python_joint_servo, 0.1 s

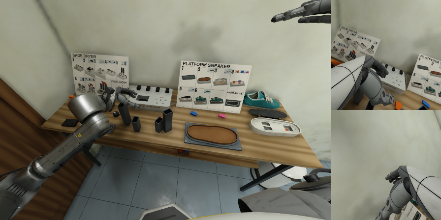R joints 10 83 50 132 -125 96 -58, 475 -456 564, 93 22 -30, 24 -97 4, 104, tips 9 -10 133, 25 112 135, 7 113 135, -11 113 131. L joints 35 35 -42 128 21 -67 101, 604 16 225, 14 -77 -63, -98 -17 -1, 57, tips 13 -14 134, 26 -87 135, 7 -88 135, -11 -43 71. Torso joints 713. Base. Camera 132 -20 632, 67 -16 -73, -23 -97 0
right.servo_j([0.169, 1.442, 0.872, 2.310, -2.183, 1.677, -1.009])
right.gripper.move(0.104)
right.move_thumb(0.009, -0.010, 0.133)
right.move_index(0.025, 0.112, 0.135)
right.move_middle(0.007, 0.113, 0.135)
right.move_ring(-0.011, 0.113, 0.131)
left.servo_j([0.604, 0.618, -0.733, 2.238, 0.372, -1.175, 1.765])
left.gripper.move(0.057)
left.move_thumb(0.013, -0.014, 0.134)
left.move_index(0.026, -0.087, 0.135)
left.move_middle(0.007, -0.088, 0.135)
left.move_ring(-0.011, -0.043, 0.071)
torso.move(0.713)
base.move(0.000, 0.000, 0.000)

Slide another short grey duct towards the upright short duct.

right.servo_j([0.168, 1.441, 0.872, 2.310, -2.183, 1.677, -1.010])
left.servo_j([0.691, 0.665, -0.760, 2.218, 0.546, -1.145, 1.651])
left.move_thumb(0.013, -0.015, 0.134)
left.move_index(0.026, -0.088, 0.135)
left.move_middle(0.007, -0.087, 0.135)
